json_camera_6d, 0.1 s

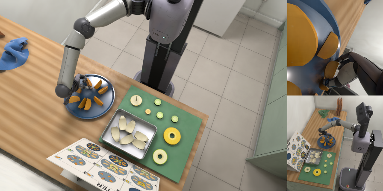R -302 -68 1091, 65 11 75, -44 -75 49, 38, tips 12 6 104, 13 75 105, 5 37 62, -8 34 55. Base. Camera 1016, 10 -42 -90
{"arm": {"position": [-0.302, -0.068, 1.091], "rotation": [-0.618, 0.651, 0.442, -0.442, -0.752, 0.489], "gripper": 0.038, "thumb": [0.012, 0.006, 0.104], "index": [0.013, 0.075, 0.105], "middle": [0.005, 0.037, 0.062], "ring": [-0.008, 0.034, 0.055]}, "base": [0.000, 0.000, 0.000]}

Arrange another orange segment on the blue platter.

{"arm": {"position": [-0.302, -0.070, 1.089], "rotation": [-0.618, 0.650, 0.442, -0.442, -0.752, 0.489], "gripper": 0.022, "thumb": [0.012, 0.012, 0.104], "index": [0.013, 0.068, 0.105], "middle": [0.005, 0.036, 0.060], "ring": [-0.008, 0.034, 0.053]}, "base": [0.000, 0.000, 0.000]}
